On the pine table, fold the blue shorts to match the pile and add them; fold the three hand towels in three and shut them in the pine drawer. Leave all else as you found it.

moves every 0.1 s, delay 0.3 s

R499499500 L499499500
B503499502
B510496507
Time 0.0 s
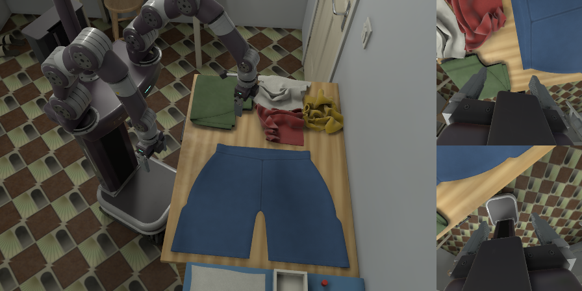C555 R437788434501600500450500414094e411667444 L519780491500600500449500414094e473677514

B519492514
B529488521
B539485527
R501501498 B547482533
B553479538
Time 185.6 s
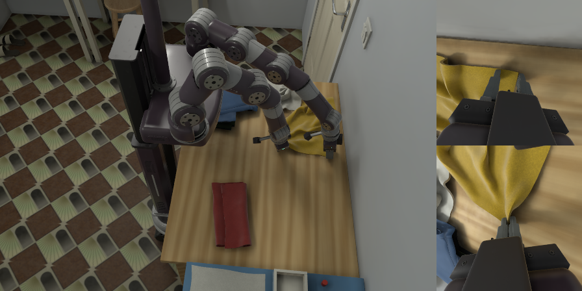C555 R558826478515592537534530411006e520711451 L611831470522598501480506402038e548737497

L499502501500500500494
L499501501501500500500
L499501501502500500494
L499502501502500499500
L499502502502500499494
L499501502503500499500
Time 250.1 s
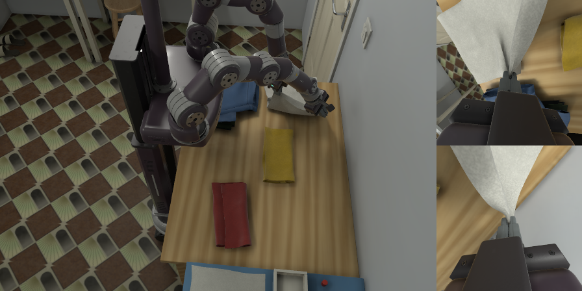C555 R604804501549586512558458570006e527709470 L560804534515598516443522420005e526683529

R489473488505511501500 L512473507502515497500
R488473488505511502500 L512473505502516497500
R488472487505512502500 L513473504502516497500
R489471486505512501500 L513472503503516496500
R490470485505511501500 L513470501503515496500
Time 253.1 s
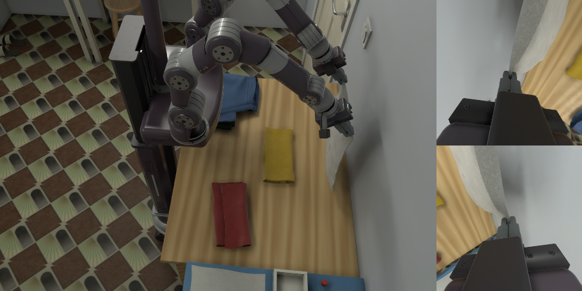C555 R596733419565576494575434493006e499655435 L601733475565576494424565508005e514655511

hold
hold
hold
hold
R499499501
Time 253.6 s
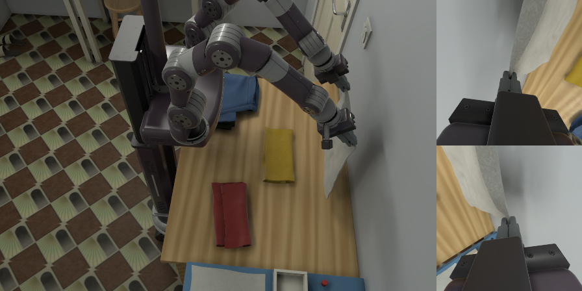C555 R596733415565575494575434493006e499656433 L602733471565576494425565508005e515655509

R498499502 L498499502
hold
L499499502
hold
hold
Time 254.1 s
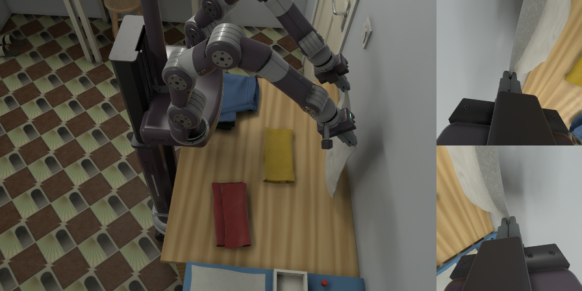C555 R596733415566575494575434493006e499656434 L601733471565576494425565508005e515655509

hold
R499499501
hold
hold
hold
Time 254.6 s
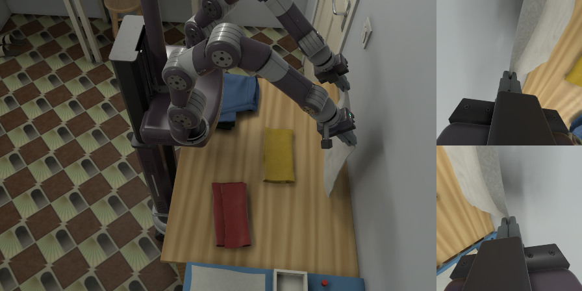C555 R596733415566575494575434493006e499656434 L602733471565576494425565508005e515655509

hold
hold
hold
hold
hold
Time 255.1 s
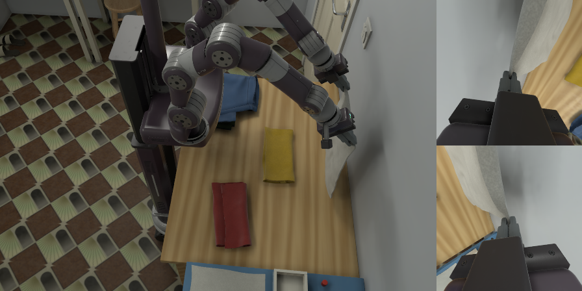C555 R596733415566575494575434493006e499656434 L602733471565576494425565508005e515655509

hold
hold
hold
hold
hold
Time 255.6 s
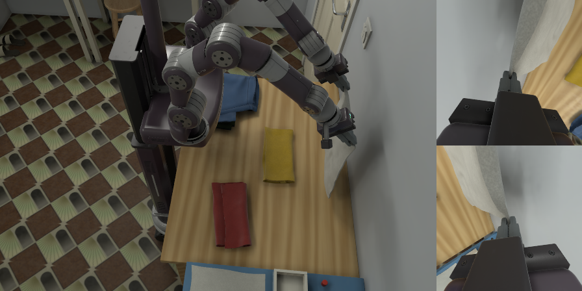C555 R596733415566575494575434493006e499656434 L602733471565576494425565508005e515655509

hold
B500494499
B501482498
B501468497
B501456496
B501446495
B502440494
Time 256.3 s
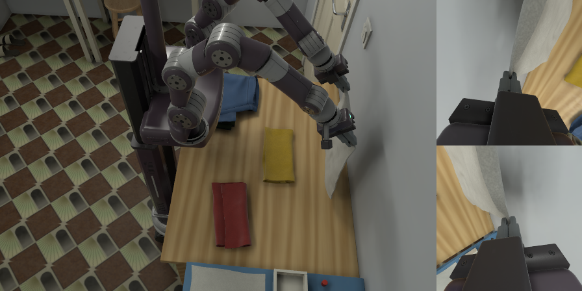C555 R596732412566575493575434493006e498656426 L601733468565576493425565507005e514655502

B502439493
B502442494
B501448495
B501457495
B501468496
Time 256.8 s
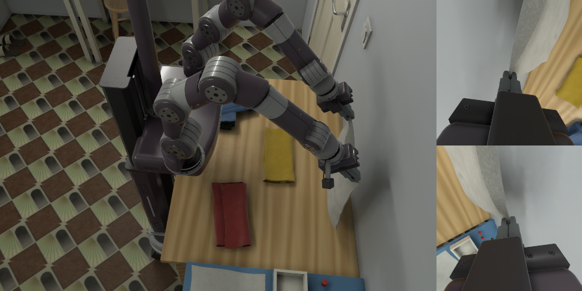C555 R592733377565575492575434491006e495656396 L599733433565576492425565510005e512655471

R499498504500500500500 B501482498
hold
hold
hold
hold
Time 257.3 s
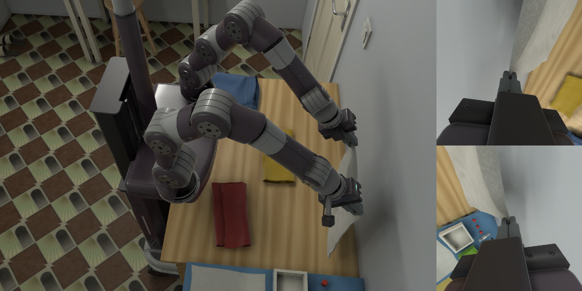C555 R589733358565575492575434490006e493656381 L596733414565576492425565511005e511655457

hold
hold
hold
hold
hold
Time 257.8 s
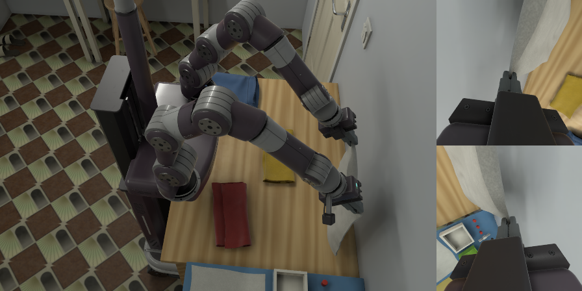C555 R589733359565575492575434490006e493656381 L597733415565576492425565510005e511655456

hold
hold
hold
hold
hold
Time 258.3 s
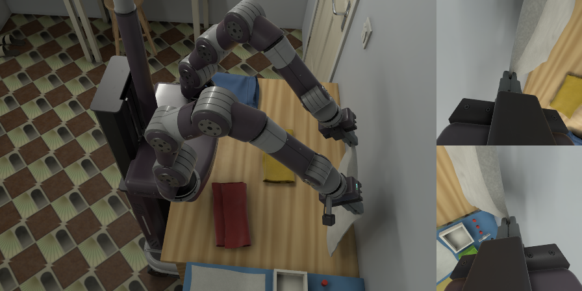C555 R589733359565575492575434490006e493656381 L597733415565576492425565510005e511655456

hold
hold
hold
hold
hold
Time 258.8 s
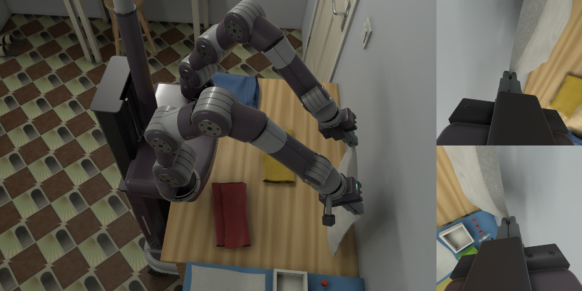C555 R589733359565575492575434490006e493656381 L597733415565576492425565510005e511655456

hold
hold
R507501503 L506501504
R516503506500499499500 L513503506500499499500
R524509509500498499500 L520508509499498499500
R526514510499498499500 L522513511499497499500
